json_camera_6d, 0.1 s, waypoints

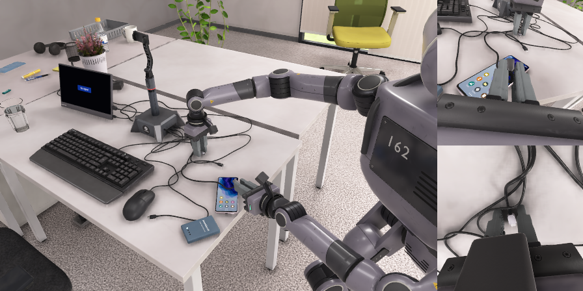R -68 19 1260, 4 81 58, 64 -47 61, 24. L 66 119 1013, -54 -27 80, 82 -35 44, 12. Camera 752, -3 -82 -58
{"right": {"position": [-0.068, 0.019, 1.260], "rotation": [-0.769, -0.344, 0.540, 0.638, -0.469, 0.610], "gripper": 0.024}, "left": {"position": [0.066, 0.119, 1.013], "rotation": [-0.160, -0.898, -0.410, 0.825, -0.350, 0.444], "gripper": 0.012}}

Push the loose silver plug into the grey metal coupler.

{"right": {"position": [-0.067, 0.018, 1.259], "rotation": [-0.775, -0.339, 0.533, 0.630, -0.473, 0.616], "gripper": 0.000}, "left": {"position": [0.065, 0.118, 1.013], "rotation": [-0.166, -0.899, -0.405, 0.823, -0.352, 0.446], "gripper": 0.000}}
